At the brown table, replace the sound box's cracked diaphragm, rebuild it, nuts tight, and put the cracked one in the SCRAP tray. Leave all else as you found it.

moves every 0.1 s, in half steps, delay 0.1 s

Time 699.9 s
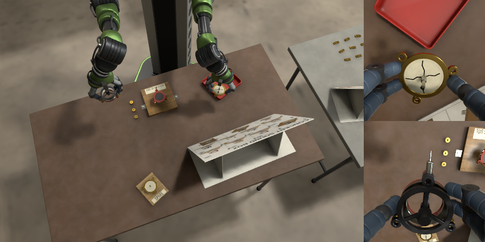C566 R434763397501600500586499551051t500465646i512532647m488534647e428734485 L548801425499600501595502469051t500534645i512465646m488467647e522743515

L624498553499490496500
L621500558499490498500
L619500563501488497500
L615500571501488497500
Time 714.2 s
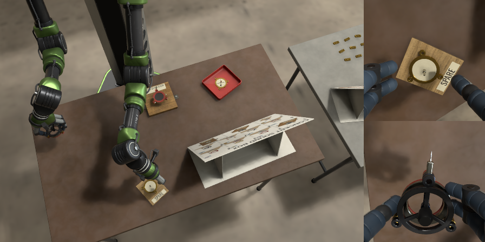C566 R371802374500600500586500551051t500466645i512532647m488534647e365773463 L474809327500600500588500452066t500542645i512459647m488459647e460766421

L494518494498534501500
L493520492498540501500
L493522492500542500500
L493522490500542500500
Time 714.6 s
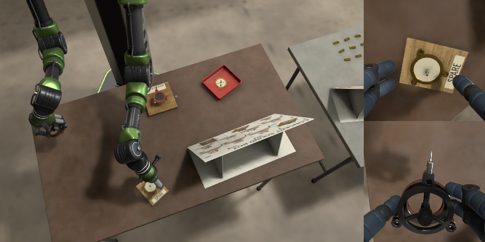C566 R371802374500600500586500551051t500466645i512532647m488534647e365773463 L473812325500600500576500435067t500543645i512458647m488458646e460767423

L493522490498542501500
L493522490498542501500
L493524492498542501500
L494532494500538500500
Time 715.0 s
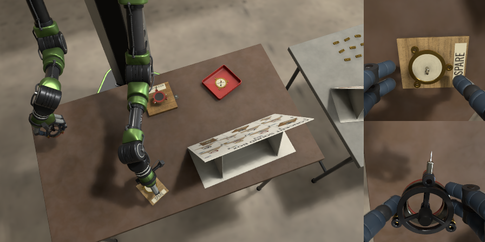C566 R371802374500600500586500551051t500466645i512532647m488534647e365773463 L472817323500600500557500418067t500543645i512458647m488458646e461768424

L496538495500532500500
L497536497498520501500
L497528499498510501500
L497520503
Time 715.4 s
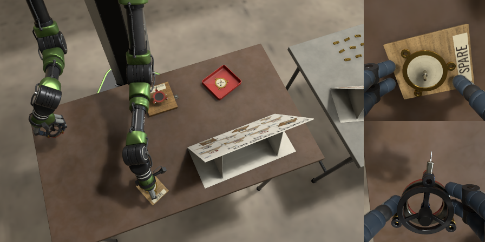C566 R371802374500600500586500551051t500466645i512532647m488534647e365773463 L471824322500600500541500409067t500543645i512458647m488458646e462769425

L499514503
L499508503
hold
hold
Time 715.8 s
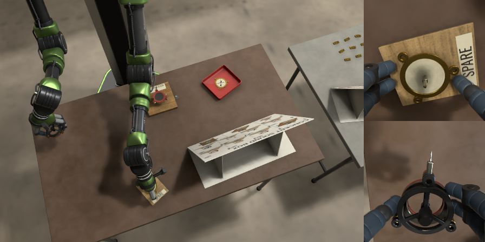C566 R371802374500600500586500551051t500466645i512532647m488534647e365773463 L471826322500600500540500409067t500543645i512458647m488458646e462769425

L499498503
hold
Lt500496500i500504500m500504500
Lt500495500i500505500m500505500
Lt500495500i500505500m500505500
Lt500495500i500505500m500505500
Rm500491498 Lt500495500i500505500m500505500
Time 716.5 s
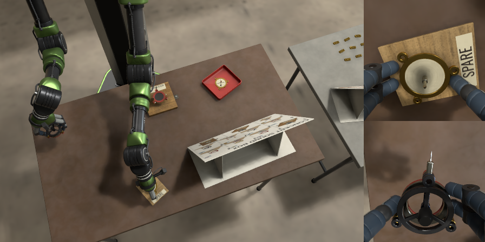C566 R371802374500600500586500551051t500466645i512532647m488534647e365773463 L471827322500600500541500409058t500538645i512463647m488463647e462769425

Lt500495500i500505500m500505500
Lt500501500i500501500m500505500
Lt500501500m500505500
Lt500497500i500502500m500501500
Lt500491498i500505499m500502499
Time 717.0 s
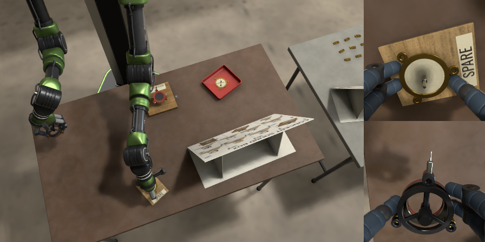C566 R371802374500600500586500551051t500466645i512532647m488534647e365773463 L471827322500600500541500409054t500537646i512465647m488468647e462769425

Lt500489498i500506499m500503499
L499494503t500491498m500505499
L499492503i500508499m500506499
L499488503t500493499
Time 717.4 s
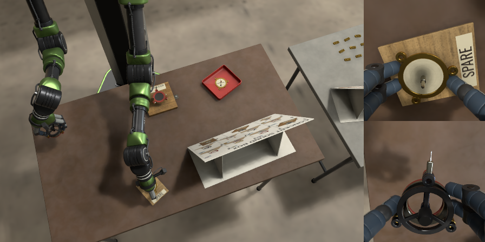C566 R371802374500600500586500551051t500466645i512532647m488534647e365773463 L471826322500600500541500409051t500534645i512465647m488467646e462769425

L499490503
L499492503
hold
hold
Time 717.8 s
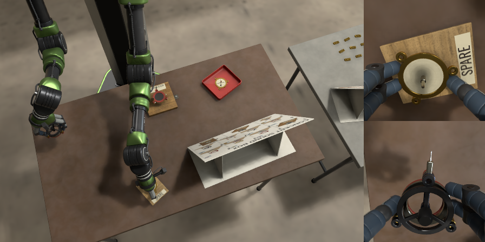C566 R371802374500600500586500551051t500466645i512532647m488534647e365773463 L471825322500600500541500409051t500534645i512465647m488467646e462769425

L499496503
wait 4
L499496503
hold
hold
R499494503 L499494503
R499486503e499486496 L499484503e501486496
R499472503e499472498 L499470503e501472496
R499458503e499458498 L499456503e501456496
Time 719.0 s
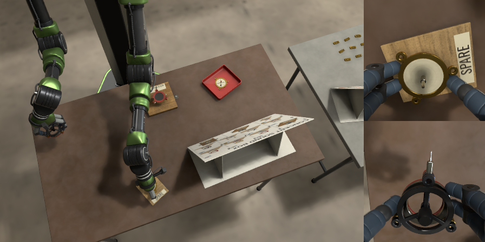C566 R371801374500600500586500551051t500466645i512532647m488534647e365773463 L471824322500600500541500409051t500534645i512465647m488467646e462768425

R499444503e501450496 L499444503e501450496
R499436503e500446494 L499436504e501448496
R499438503e500446494 L499438503e501446496
R499444503e501448496 L499444503e501446496
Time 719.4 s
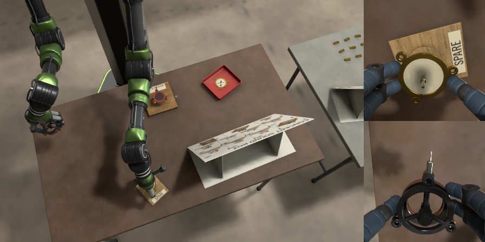C566 R371792374500600500586500551051t500466645i512532647m488534647e365765462 L471815322500600500541500409051t500534645i512465647m488467646e462761425

R499448503e499448498 L499448503e501448496
R499448503e499448498 L499448503e501448496
R499448503e499448498 L499448503e501448496
R497448505e499448498 L499448503e501448496
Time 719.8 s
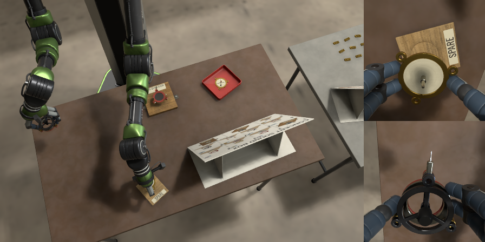C566 R371783374500600500586500551051t500466645i512532647m488534647e365756462 L471806322500600500541500409051t500534645i512465647m488467646e462751425

R497450505e499450498 L499448503e501448496
R499448503e499450498 L499448503e501448496
R499448503e501448496 L497448505e499448496
R499446503e501448496 L497446505e499446496
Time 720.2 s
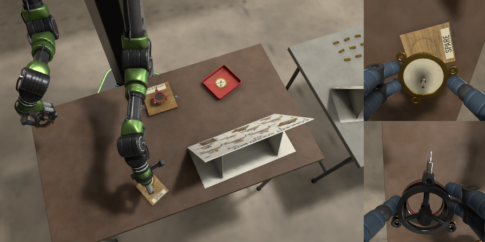C566 R371773374500600500586500551051t500466645i512532647m488534647e365745462 L471796322500600500541500409051t500534645i512465647m488467646e462740425

R499448503e499448498 L499448503e501446496
R499456503e499450498 L499454503e501446496
R499468503e498456501 L499466503e501452496
hold
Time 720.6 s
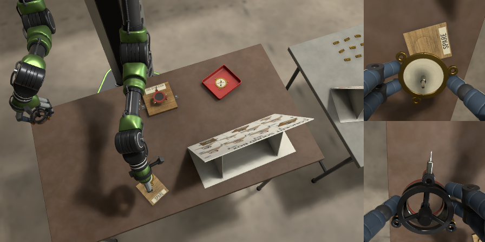C566 R371765374500600500586500551051t500466645i512532647m488534647e365738462 L471788322500600500541500409051t500534645i512465647m488467646e462733425

hold
R499496503
hold
hold
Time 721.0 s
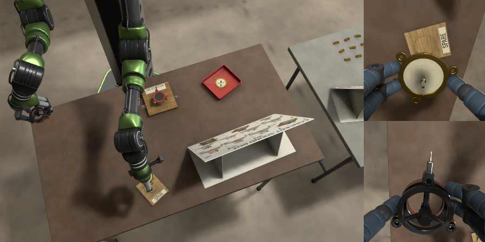C566 R371763374500600500586500551051t500466645i512532647m488534647e365735463 L471786322500600500541500409051t500534645i512465647m488467646e462730425

hold
B499501500
B495508500
B486520500
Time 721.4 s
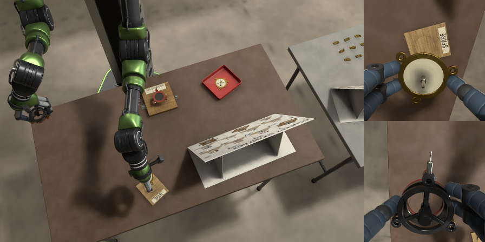C566 R371763374500600500586500551051t500466645i512532647m488534647e365735463 L471786322500600500541500409051t500534645i512465647m488467646e462730425

B478531500
B474536500
B476534500
B483525500
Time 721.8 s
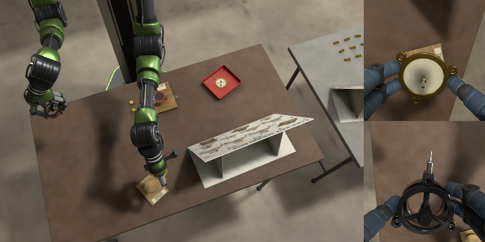C566 R389762381500600500586500551051t500466645i512532647m488534647e383735470 L490786329499600500541500409051t500534645i512465647m488467646e480730432

B493511500
hold
B501499500
B499500500
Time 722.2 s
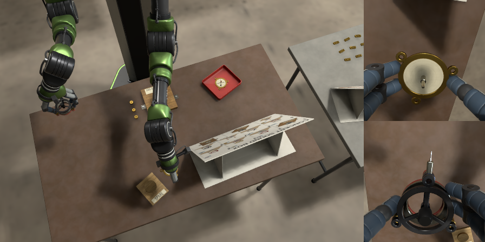C566 R392763382500600500586500551051t500466645i512532647m488534647e386735470 L492786329500600500541500409051t500534645i512465647m488467646e483730432

B498502500
B497504500
B496506501
B496507501
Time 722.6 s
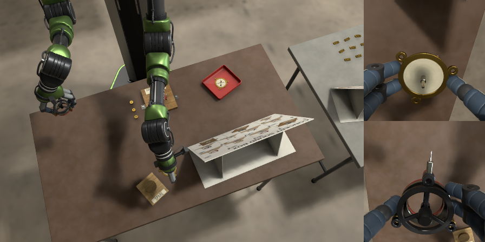C566 R393763383500600500586500551051t500466645i512532647m488534647e387735471 L493786330500600500541500409051t500534645i512465647m488467646e484730433

B496506500
B496506499
B495506499
B495507500
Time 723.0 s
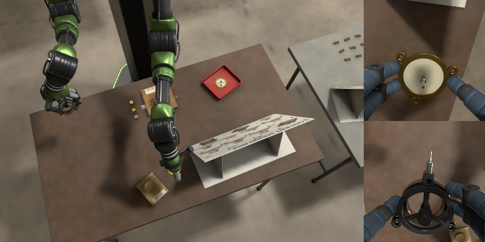C566 R396763383500600500586500551051t500466645i512532647m488534647e390735472 L496786331500600500541500409051t500534645i512465647m488467646e487730434

B494508500
B494509500
B494509500
B494509501
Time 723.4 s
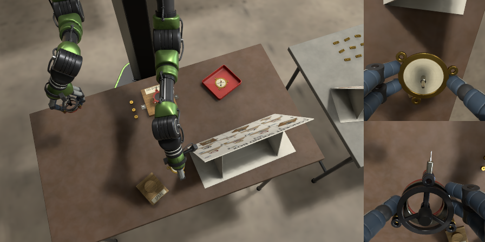C566 R401763386500600500586500551051t500466645i512532647m488534647e395735474 L502786333500600500541500409051t500534645i512465647m488467646e492730436

B494509500
B494508500
B494508500
B494508500
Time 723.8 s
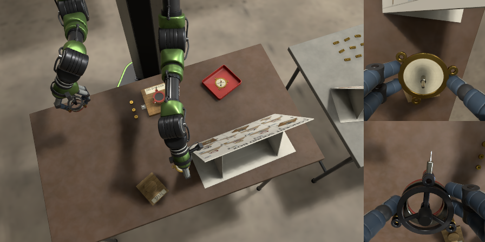C566 R405763386500600500586500551051t500466645i512532647m488534647e398735475 L505786334500600500541500409051t500534645i512465647m488467646e495730437

B494508500
B495508500
B495508500
B495507500
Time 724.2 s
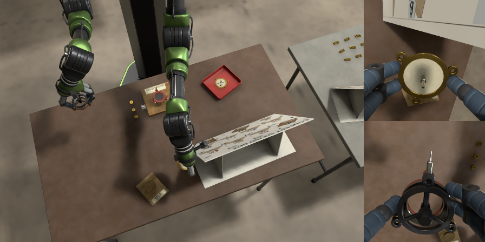C566 R409763388500600500586500551051t500466645i512532647m488534647e402735476 L509786336500600500541500409051t500534645i512465647m488467646e499730438

R497498503 B495506500
B496506500
B497505500
B497505500
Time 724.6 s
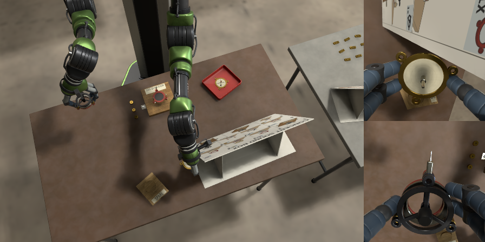C566 R412763389500600500586500551051t500466645i512532647m488534647e406735478 L512786337500600500541500409051t500534645i512465647m488467646e503730440

B497504500
B498503500
B499502500
hold
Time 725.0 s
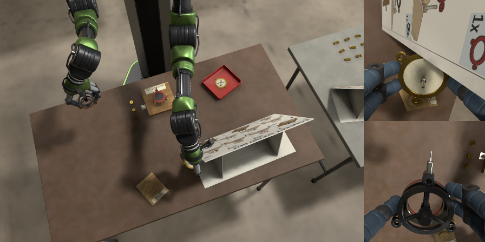C566 R414763390500600500586500551051t500466645i512532647m488534647e408735478 L514786337500600500541500409051t500534645i512465647m488467646e505730440

hold
hold
B499500500
hold
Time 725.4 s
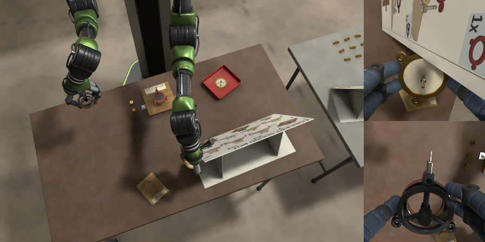C566 R414763390500600500586500551051t500466645i512532647m488534647e408735478 L514786337500600500541500409051t500534645i512465647m488467646e505730440

B499501500
B499502500
B499502500
B499502500
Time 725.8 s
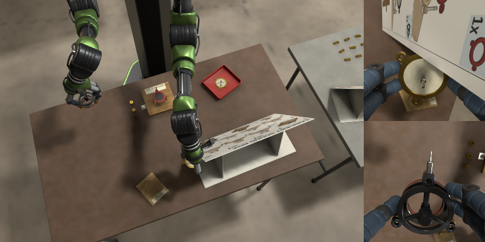C566 R414763390500600500586500551051t500466645i512532647m488534647e409735479 L515786338500600500541500409051t500534645i512465647m488467646e506730441

B498503500
B498503500
B498503500
B498503500
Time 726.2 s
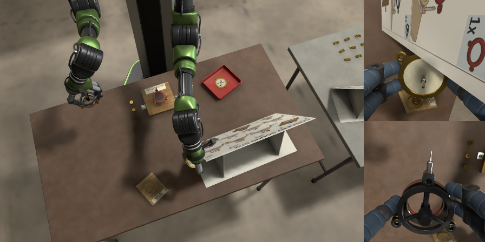C566 R416763391500600500586500551051t500466645i512532647m488534647e410735479 L516786338500600500541500409051t500534645i512465647m488467646e507730441

B498503500
B498503500
B498503500
B497504500
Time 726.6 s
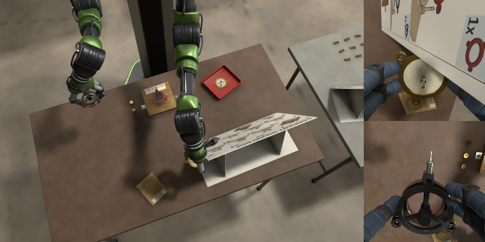C566 R417763391500600500586500551051t500466645i512532647m488534647e411735480 L518786338500600500541500409051t500534645i512465647m488467646e508730442

B497504500
B497504500
B497504500
B497504500
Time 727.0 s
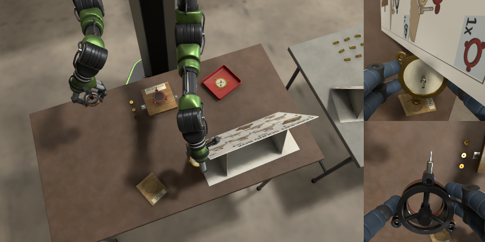C566 R419763392500600500586500551051t500466645i512532647m488534647e414735481 L520786339500600500541500409051t500534645i512465647m488467646e511730443

B497504500
B497505500
B497505500
B497504500
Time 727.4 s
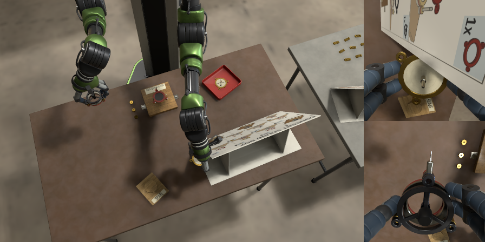C566 R421763393500600500586500551051t500466645i512532647m488534647e415735481 L522786340500600500541500409051t500534645i512465647m488467646e512730443

B497504500
B497505500
B497505500
B497504500
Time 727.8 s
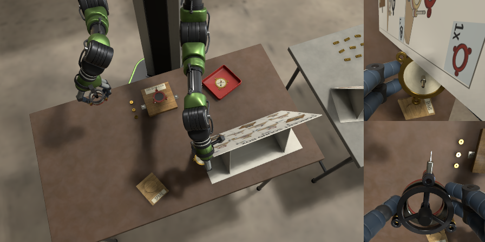C566 R424763394500600500586500551051t500466645i512532647m488534647e418735482 L524786341500600500541500409051t500534645i512465647m488467646e515730444

B497504500
B497504500
B497504500
B497504500
